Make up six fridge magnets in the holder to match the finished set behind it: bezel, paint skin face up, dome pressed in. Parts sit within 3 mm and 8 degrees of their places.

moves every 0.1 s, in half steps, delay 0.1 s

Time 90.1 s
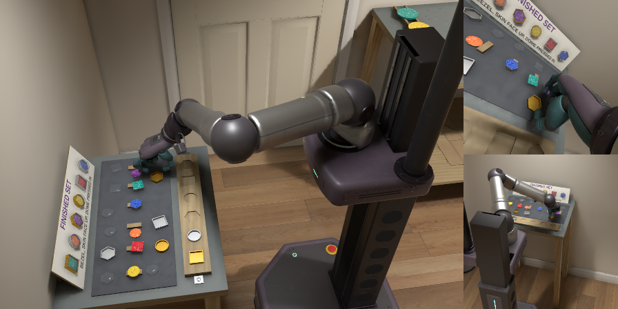C545 R442765498500600500400500491024t516520607i516574608m506543574r490540566l478539560e501673433

R500534500
R500526500
hold
R502506502
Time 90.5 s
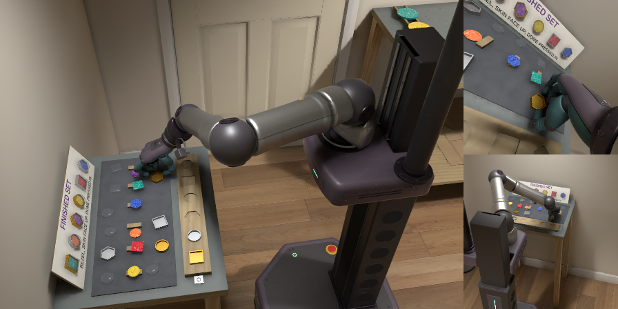C545 R442770498500600500400500492024t516520607i516574608m506543574r490540566l478539560e500676434

hold
Rt501506500i501495500
hold
Ri501495500
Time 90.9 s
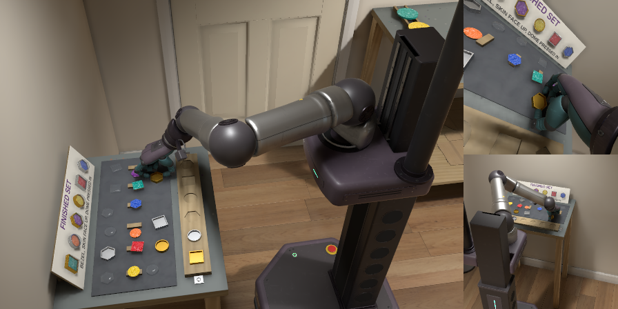C545 R442771498500600500400500492023t516521607i516573608m506543574r490540566l478539560e500676434

Rt500500499i500499500
Ri500497499m500500499r500500499l501501499
Rt499501499m500500497r500500497l501501497
R502498502t500503499i501496499
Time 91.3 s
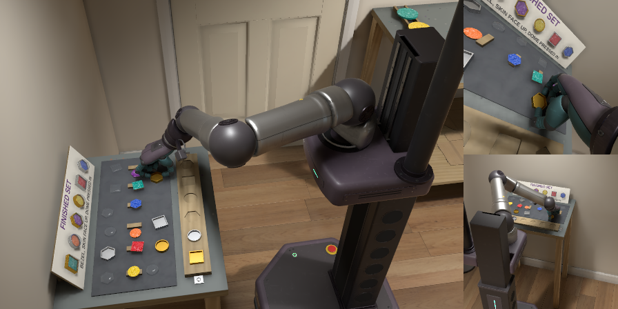C545 R442771498500600500400500492019t517523606i517569608m506544574r490540566l479539559e500676434

R502490502m500500497r500500497l500500497
R504480499500502500500m500500497r500500497l500500498
R510464490500506500500m500500497l500500498
R522454474502510500500m500500497r500501498l500501498
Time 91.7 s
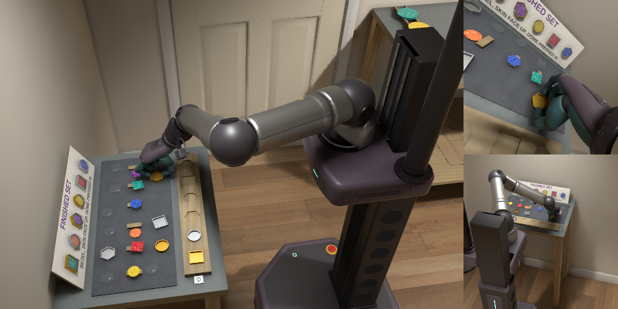C545 R442769498500600500400500492018t517523607i518570608m506544569r490540562l479540555e500675433

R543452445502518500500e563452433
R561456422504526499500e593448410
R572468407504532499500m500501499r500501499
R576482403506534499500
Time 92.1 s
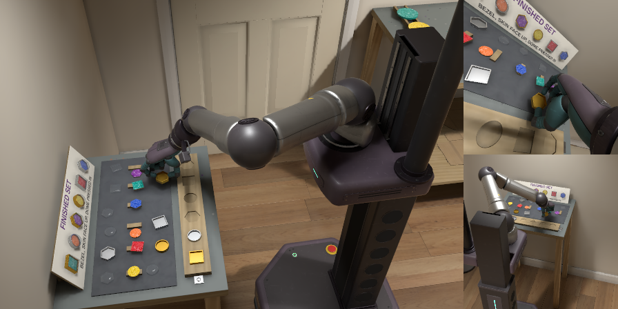C545 R448762490500600501400500502018t517523607i518570608m506544567r490541560l478540554e510667424

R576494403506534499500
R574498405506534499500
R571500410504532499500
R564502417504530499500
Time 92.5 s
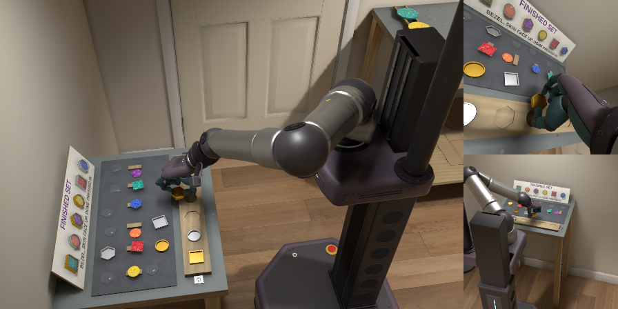C545 R463760471501600505403500525018t517524606i518569608m506545566r490542559l478540554e532658410

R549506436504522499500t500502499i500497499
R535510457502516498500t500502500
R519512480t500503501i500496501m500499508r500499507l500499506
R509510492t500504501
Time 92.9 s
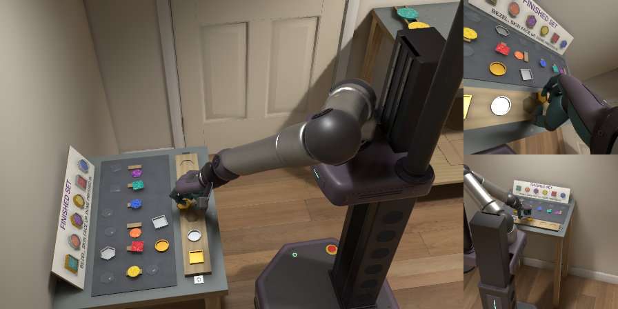C545 R470761461502600507407499537013t517527605i518565606m506545566r490542559l478540554e544649408

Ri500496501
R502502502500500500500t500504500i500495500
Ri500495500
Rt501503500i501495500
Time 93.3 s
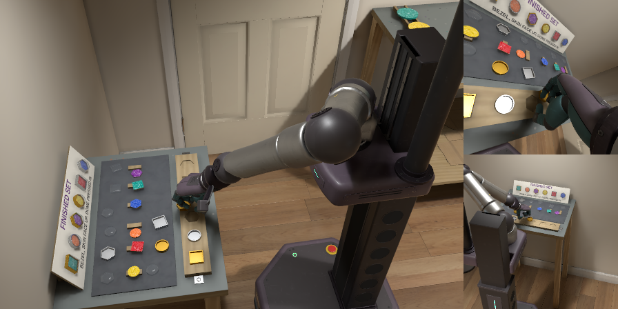C545 R471762459503600506408500538006t517531606i518560608m506543574r490541566l478539560e544648408

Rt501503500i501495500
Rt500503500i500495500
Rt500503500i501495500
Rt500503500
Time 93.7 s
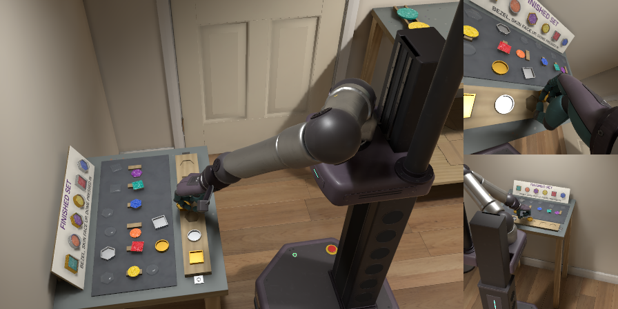C545 R471762459503600506408500538000t518535606i519554608m506543574r490541566l478539560e544649408

R498496509498502500500t500492500i499514499
R486488525494506503500t499484500i498522500
R475484539491510504500i497520500
R470492544491510506500t499491500i498510500
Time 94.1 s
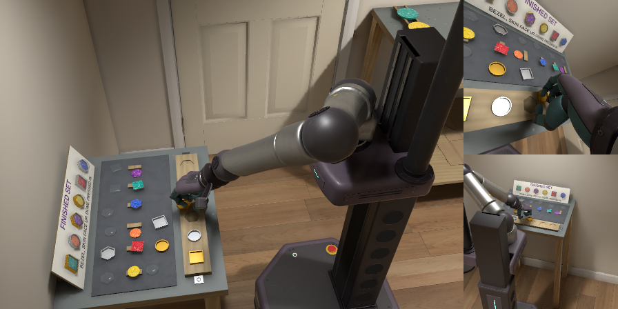C545 R470762461502600505408500540016t517525607i518568608m506544574r490541566l478539560e543648409

R472502538491510506500
R484508523
R494506509
hold
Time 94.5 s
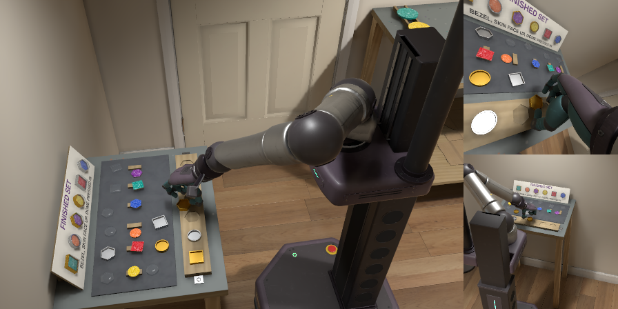C545 R465762467500600500411500545024t517520607i516574608m506544574r490541566l478539560e537651410

R502500502500500500500
hold
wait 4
R500508510
R497518515
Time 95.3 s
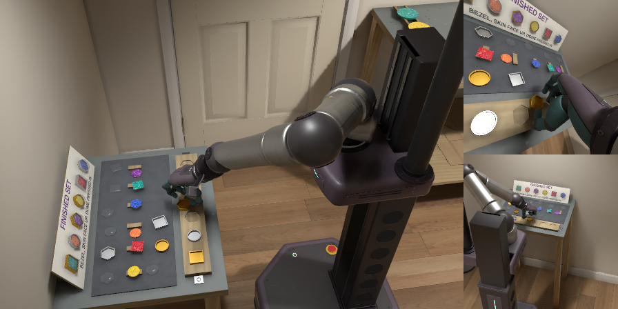C545 R465762467500600500411500545024t517520607i516574608m506544574r490541566l478539560e537652410

R497524515
R498526509
R501522504
R500518502
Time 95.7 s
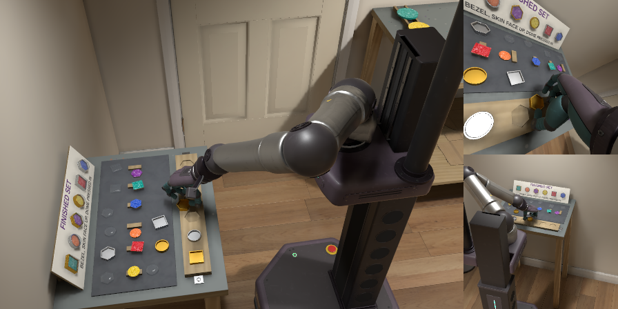C545 R465766468500600500411500545024t517520607i516574608m506544574r490541566l478539560e535658408

hold
hold
hold
Rt501505500i501495500
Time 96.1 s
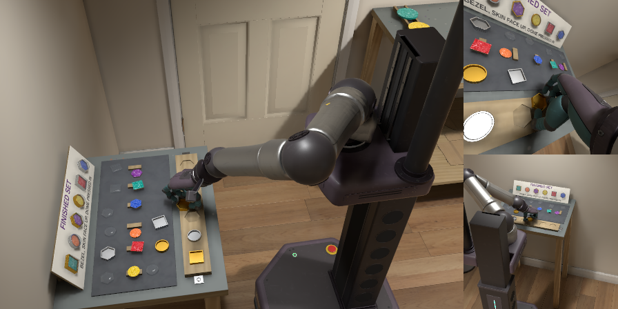C545 R465768468500600500411500545024t517520607i516574608m506544574r490541566l478539560e535661407

hold
Ri500495500
Rt499500500
Rt499500499i500497499m500500499r500500499l501500499
